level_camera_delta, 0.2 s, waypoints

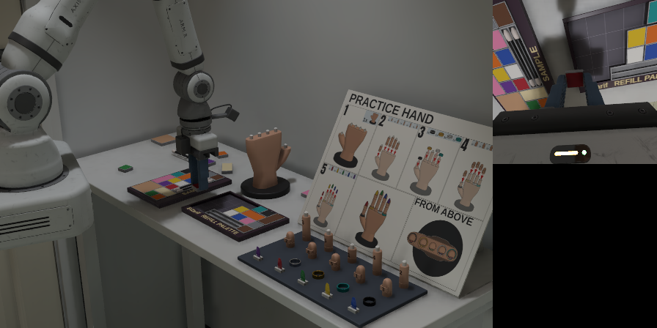R -131 679 1690, 0 100 1, 51 1 -86, 27. Base. Camera 737, -1 35 93, 100 4 0

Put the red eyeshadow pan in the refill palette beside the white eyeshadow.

R552519447499485499498 B500500500
